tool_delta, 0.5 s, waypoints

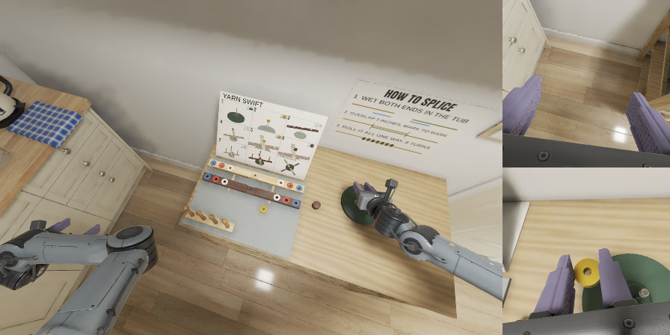R 411 753 276, 6 64 76, 100 0 -8, 29. L -593 761 132, 3 74 67, 97 13 -18, 94. Camera 888, 0 90 43, 100 0 0

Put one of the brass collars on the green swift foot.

R489557472473500523472 L500500500
